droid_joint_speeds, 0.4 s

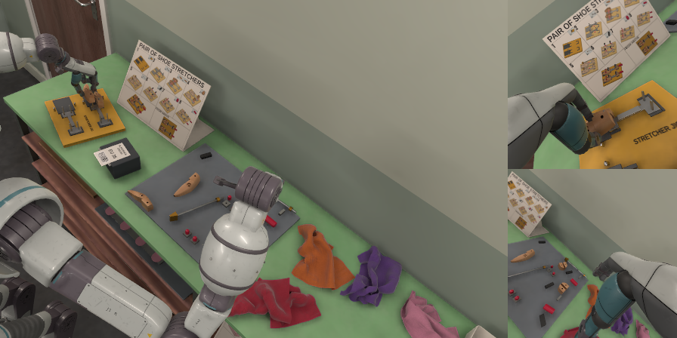R joints 31 68 55 109 78 -110 1, 465 -672 359, 0 0 -100, 100 0 0, 119, tips 21 -14 152, 30 130 154, 6 130 155. L joints 115 59 -88 97 -102 54 -165, 815 296 88, -4 3 -100, -90 44 5, 9, tips 23 -37 153, 25 -76 155, 9 -56 78. Torso joints 383. Base. Camera -226 -877 1303, 64 22 -74, 46 -88 13

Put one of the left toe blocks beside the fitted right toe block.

[0.00, 0.00, 0.00, 0.00, 0.00, 0.00, 0.00, 0.00, 0.000, 0.000, 0.000, 0.000, 0.000, 0.000, 0.000, 0.000, 0.000, -0.02, -0.01, -0.08, -0.01, -0.03, -0.09, 0.03, 1.00, 0.000, 0.000, 0.000, 0.000, 0.000, 0.000, 0.000, 0.000, 0.000, 0.000, 0.000, 0.000, 0.000]
